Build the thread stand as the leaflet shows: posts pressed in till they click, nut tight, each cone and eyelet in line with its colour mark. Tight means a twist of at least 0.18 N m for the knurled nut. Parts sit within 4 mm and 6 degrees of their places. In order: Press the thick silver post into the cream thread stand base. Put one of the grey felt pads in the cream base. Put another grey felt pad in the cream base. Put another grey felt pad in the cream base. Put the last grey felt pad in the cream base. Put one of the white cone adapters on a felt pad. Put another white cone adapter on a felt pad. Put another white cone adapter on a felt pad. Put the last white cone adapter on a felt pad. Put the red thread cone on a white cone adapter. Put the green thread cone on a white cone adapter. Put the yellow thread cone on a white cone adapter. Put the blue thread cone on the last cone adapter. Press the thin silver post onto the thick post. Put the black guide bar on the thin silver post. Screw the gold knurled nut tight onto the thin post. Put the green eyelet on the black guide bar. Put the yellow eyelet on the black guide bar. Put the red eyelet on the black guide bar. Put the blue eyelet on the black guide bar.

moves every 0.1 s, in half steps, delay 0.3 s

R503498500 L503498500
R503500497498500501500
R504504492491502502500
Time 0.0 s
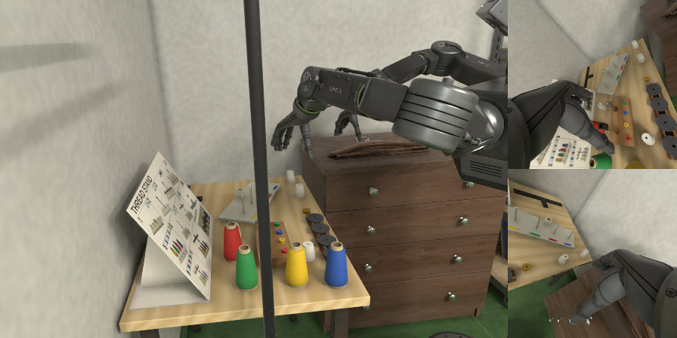C521 R572589546500600500441500581081t513490603i518589604m503590605r489590602l476588586e653532563 L521575470500600500559500419081t513510603i518411604m503411605r489410602l476412586e564535382

R505508481480506504500e503502503
R505514468465512505500e505500503
R506516454448520506500e509500505
R506516438431530507500e512504508
R505508424415540510500e516506513
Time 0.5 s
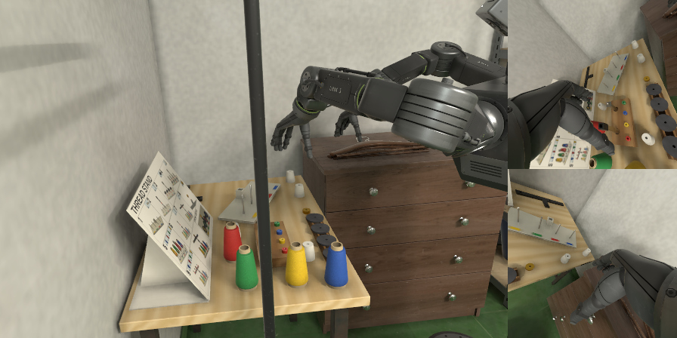C521 R573590544499600493443505582081t513490603i518589604m503590605r489590602l476588586e654532563 L521575471500600500559500419081t513510603i518411604m503410605r489410602l476412586e564535382

R500494415400552510500e520506515
R494474410385564508500e525508518
R484450415372578504500e525510518
R472426427361590497500e528510518
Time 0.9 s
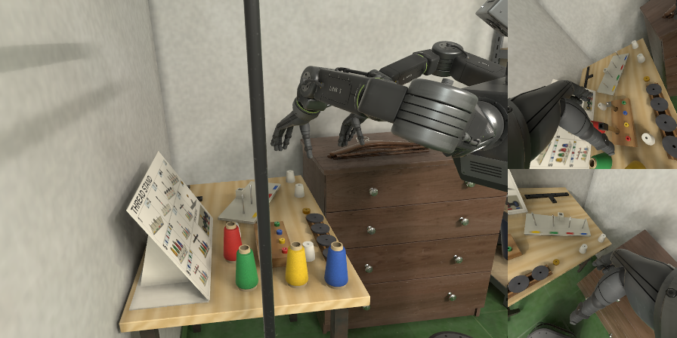C521 R573592532489588455457537582081t513490603i518589604m503590605r489590602l476588586e656533565 L521575471500600500559500419081t513510603i518411604m503410605r489410602l476412586e564535382

R461404455350602491500e532512520
R448388491342610484500e533516522
R441384535335618478500e536516522
R441392582328624470500e536518522
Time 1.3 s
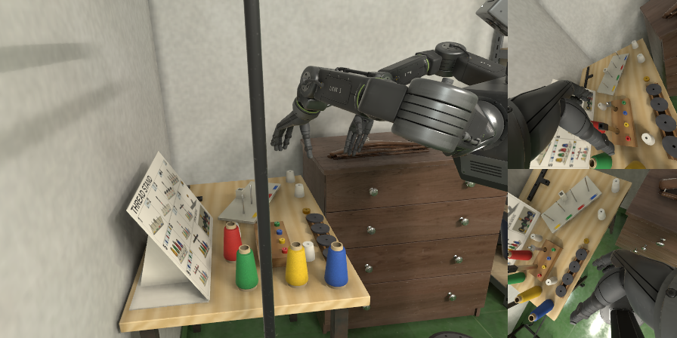C521 R568582516456537418489588546081t513490603i518589604m503590605r489590602l476588586e661534568 L521575471500600500559500419081t513510603i518411604m503411605r489410602l476412586e564535382

R447414625326626464500e539520522
R461444658323626461500e539516520
R483482679324626458500e539520520
R507522685327626455500e541518518
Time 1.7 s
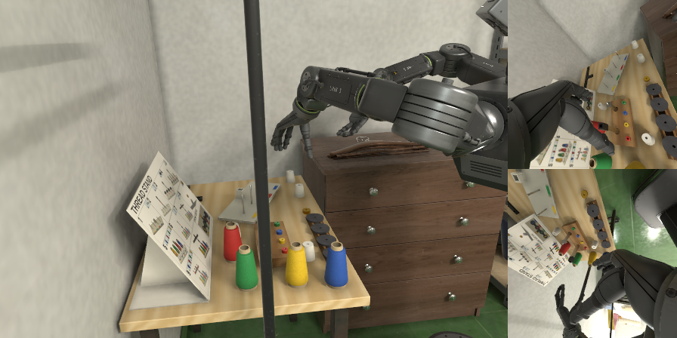C521 R556561524409482462502588453081t513490603i518589604m503590605r489590602l476588586e667536571 L521575471500600500559500419081t513510603i518411604m503410605r489410602l476412586e564535382

R533556677334622458500e537520517
R557580655341620460500e537514514
R577596629352614461500
R590602597365608461500
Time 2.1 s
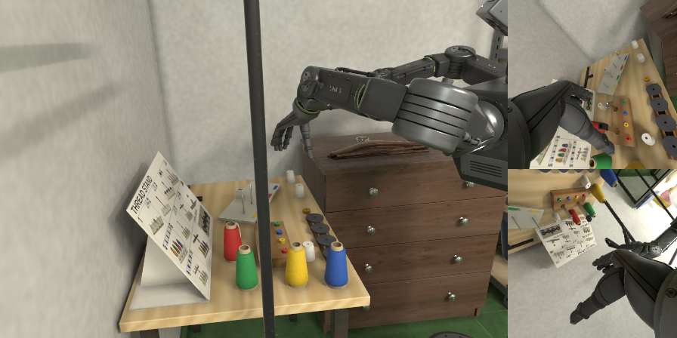C521 R553560556411512544458512410081t513490603i518589604m503590605r489590602l476588586e674538574 L521575471500600500559500419081t513510603i518411604m503410605r489410602l476412586e564535382

R597600565379600462500
R597592540394592462500e526510507
R593580519410580465500e522506505
R583566504425568468500e515502503
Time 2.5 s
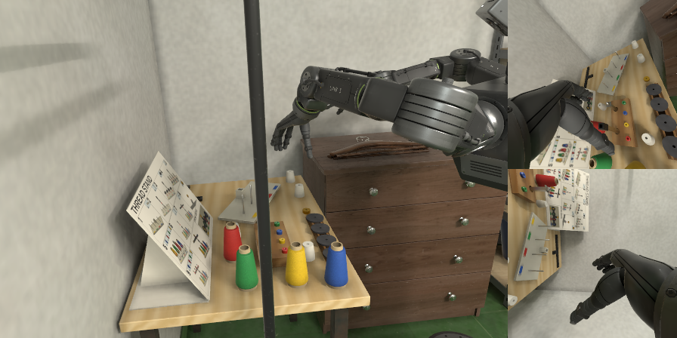C521 R566578578457575550410470468081t513490603i518589604m503590605r489590602l476588586e680541576 L521575471500600500559500419081t513510603i518411604m503410605r489410602l476412586e564535382

R569550496442554473500e511498501
R552536491457540479500e506500501
R536522491472528484500e503502500
R522510495
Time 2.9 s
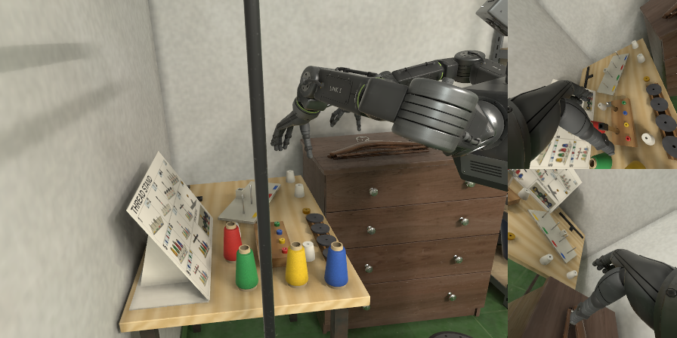C521 R582592580490598516404486525081t513490603i518589604m503590605r489590602l476588586e684542577 L521575471500600500559500419081t513510603i518411604m503410605r489410602l476412586e564535382

R512504498493506495500
hold
hold
hold
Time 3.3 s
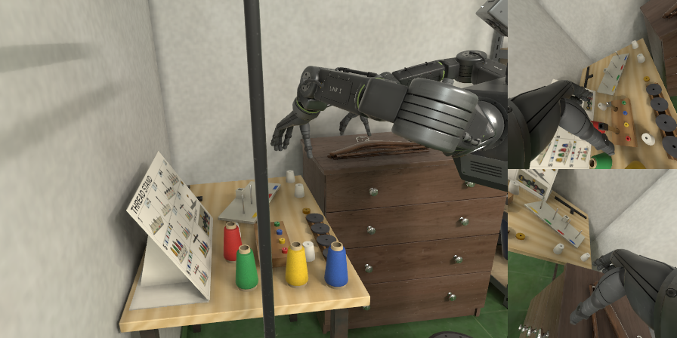C521 R588596578500600501409499541081t513490603i518589604m503590605r489590602l476588586e684542577 L521575471500600500559500419081t513510603i518411604m503410605r489410602l476412586e564535382

hold
hold
R504496499
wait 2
R504498499
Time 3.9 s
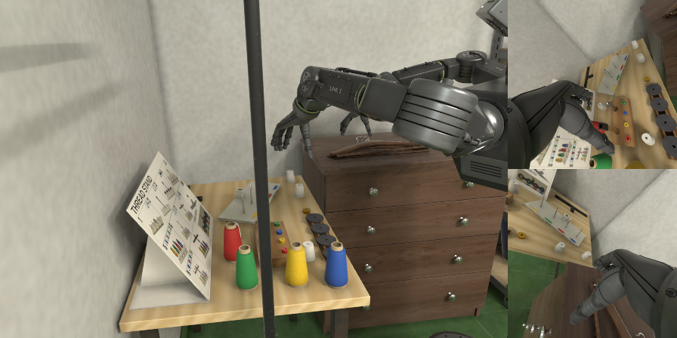C521 R588596578500600500409500541081t513490603i518589604m503590605r489590602l476588586e684542577 L521575471500600500559500419081t513510603i518411604m503410605r489410602l476412586e564535382

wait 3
B500500504
B499499515
B498498528
B497497541
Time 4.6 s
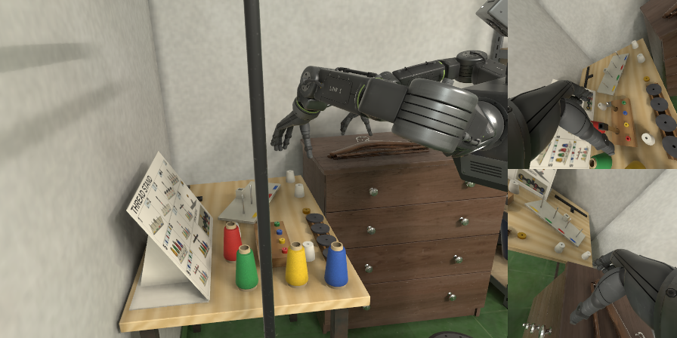C521 R588596578500600500409500541081t513490603i518589604m503590605r489590602l476588586e684542577 L521575470500600500559500419081t513510603i518411604m503410605r489410602l476412586e564535382

B496496552
B495495561
B494494567
L504498499 B494494572
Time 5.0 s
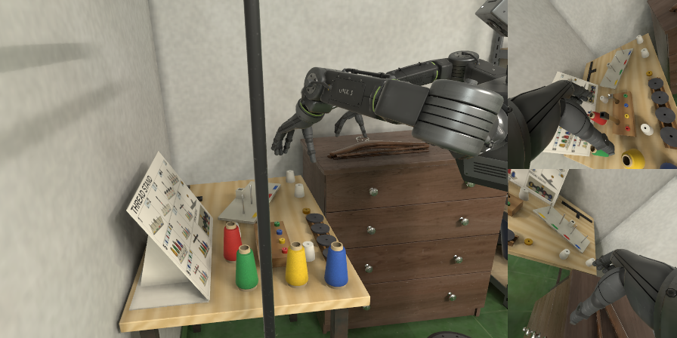C521 R578596571500600500405500531081t513490603i518589604m503590605r489590602l476588586e672542579 L522575457500600500566499425081t513510603i518411604m503410605r489410602l476412586e575535371

B494494575
B495494575
B495494572
B495495566
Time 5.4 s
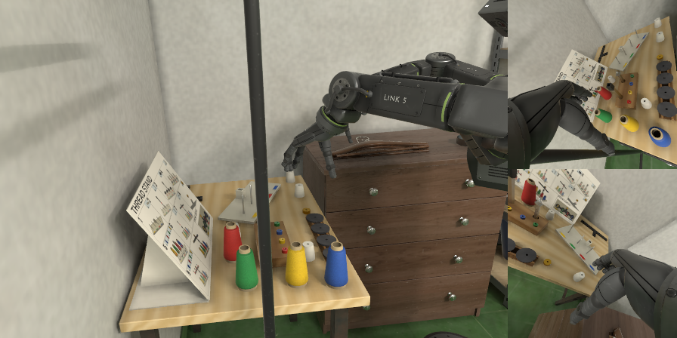C521 R560596551500600500401500511081t513490603i518589604m503590605r489590602l476588586e649542578 L529575427500600500580500440081t513510603i518411604m503410605r489410602l476412586e600535354

B495496558
B496496549
B497497538
B498498525
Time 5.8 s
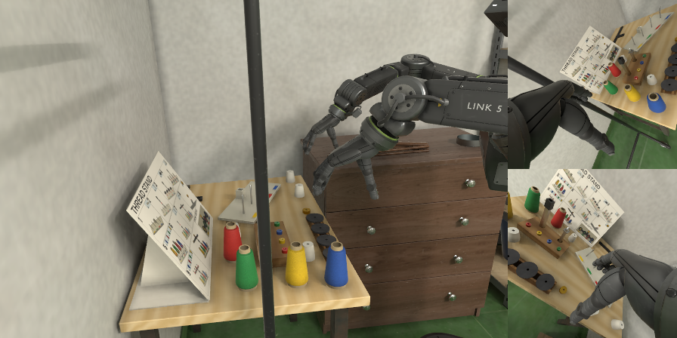C521 R545596525500600500401500488081t513490603i518589604m503590605r489590602l476588586e628542573 L543575398500600500592500460081t513510603i518411604m503411605r489410602l476412586e625535344

B500499512
B506501505
B518505507
B531509513
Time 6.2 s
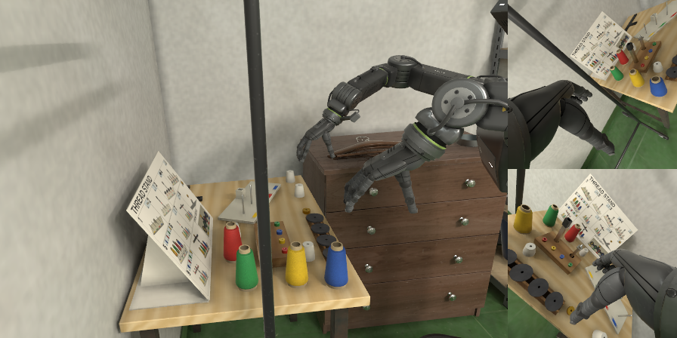C521 R541596515500600500402500480081t513490603i518589604m503590605r489590602l476588586e620542569 L550575388500600500595500468081t513510603i518411604m503411605r489410602l476412586e635535341

B541512518
B545513520
B543512520
B535510517
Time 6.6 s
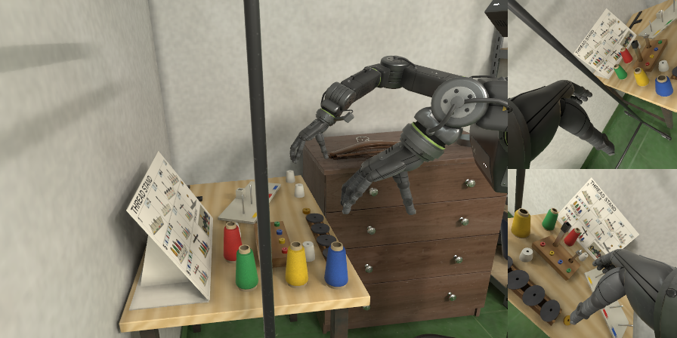C521 R531595512500600500403500477081t513490603i518589604m503590605r489590602l476588586e604542568 L543574385500600500596500471081t513510603i518411604m503411605r489410602l476412586e627535340

B523507511
hold
hold
hold
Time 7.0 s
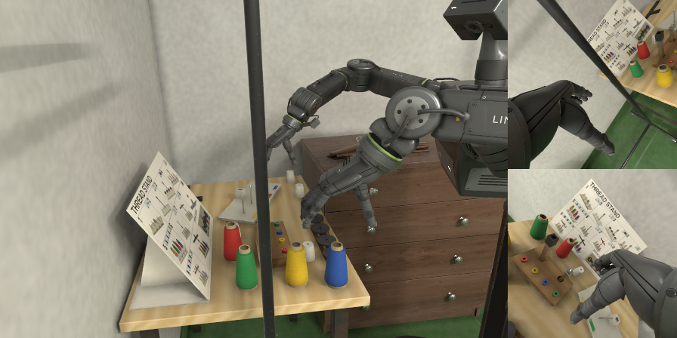C521 R508596504501600500404501472081t513490603i518589604m503590605r489590602l476588586e583541566 L527575379501600500597499476081t513510603i518411604m503410605r489410602l476412586e618535339

hold
hold
hold
hold
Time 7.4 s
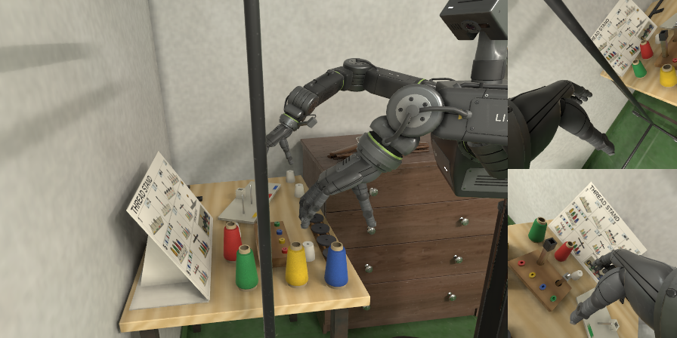C521 R509595504500600500404500471081t513490603i518589604m503590605r489590602l476588586e582542565 L529574378500600500597500477081t513510603i518411604m503411605r489410602l476412586e617535339

hold
hold
Rr500498500
Ri501500500m501500500r500479500l501491504
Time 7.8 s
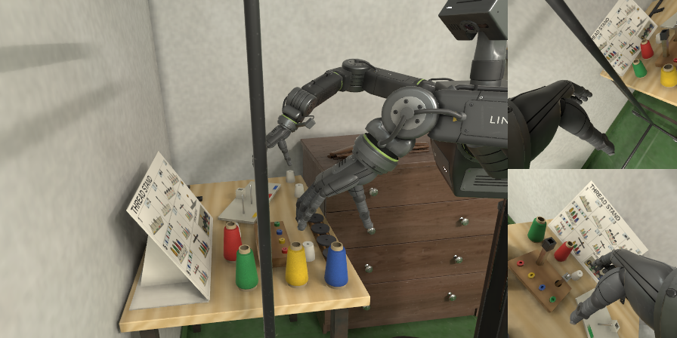C521 R508596504500600500404500471081t513490603i518589604m503590605r489590602l476588586e582542565 L527575378501600500597499476081t513510603i518411604m503410605r489410602l476412586e617535339

Ri502500500r501453487l503466504
Rm502500500r502450465l506448486
Rr502467457l505456465
Rr502488469l503478463
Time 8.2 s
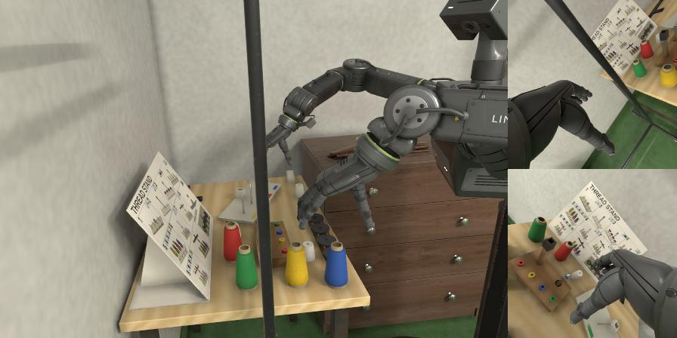C521 R508596504500600500404500471081t513490603i518589604m504590605r489577603l477583588e582542565 L528575378501600500597499477081t513510603i518411604m503410605r489410602l476412586e617535339

hold
Rr500500497l500501491
R502500499t500503501i500494501m500497500r500500496
R499500493t500509501i500488501m500491500
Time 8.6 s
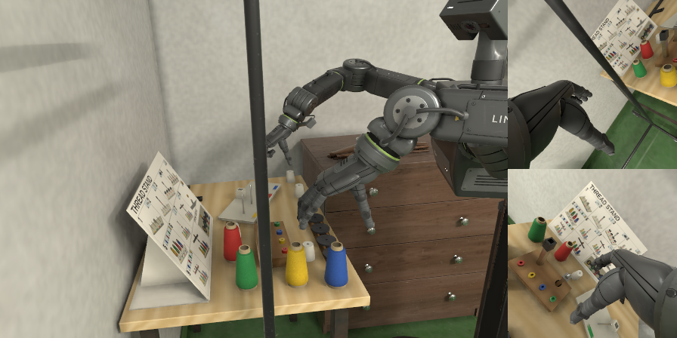C521 R508596504500600500404500471081t513489603i520589604m505590605r492534560l482532556e582542565 L528575378500600500597500477081t513510603i518411604m503410605r489410602l476412586e617535339

R497502484500504500500t500511501i500486501m500488500l500500499
R492506465500508500500t500512500i500488500m500488500
R487510443500510500500t500511500i500489500m500488500
R480516418498514501500t500512500i500489500m500488500
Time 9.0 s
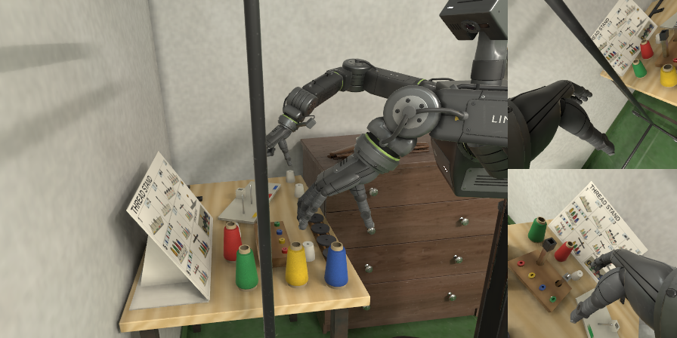C521 R508596503500600500404500472074t513495605i520580605m505584605r492533556l482533551e581542564 L528575378501600500597500476081t513510603i518411604m503411605r489410602l476412586e617535339

R476522401500518503500t500514500i500489500m500488500e442504413
R472528393500520503500t500511500i500495500m500489500e439504397
R474530395500520503500t500504500i500496500m500495500e446514399
R479530411498516501500t500503500m500497500e457516409
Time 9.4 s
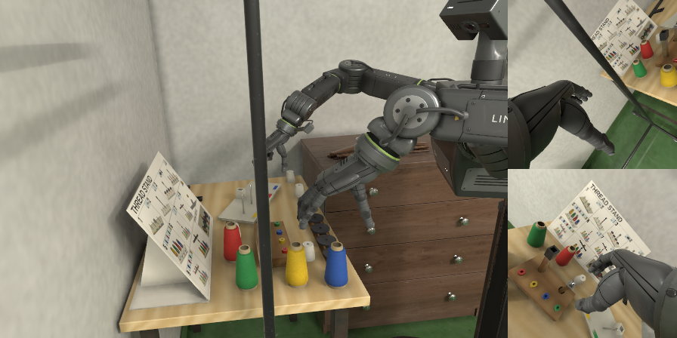C521 R505598493501600500402501478046t513509605i520566606m505569605r492533555l482533550e574542554 L528575378500600500597500477081t513510603i518411604m503410605r489410602l476412586e617535339

R484528430498512501500i500496499m500498499e469518427
R490522456t500509498i500494499m500495499r500501498l500500498e480516450 L503498503
R495516475500504503500t500502500i500499500m500499500r500501500l501500500
Rt500499500i500502500r500500501
